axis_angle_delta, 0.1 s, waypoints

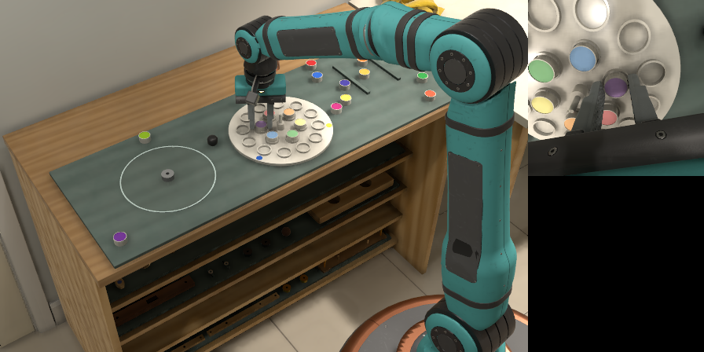R 639 215 40, 0 0 -100, 35 94 0, 29. Camera -590 687 1123, 68 -26 -69, -38 -93 -2

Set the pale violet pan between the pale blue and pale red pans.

position: 0.0 0.0 -0.1; rotation: 0.71 -0.68 -0.15 0.3; gripper: 3.3
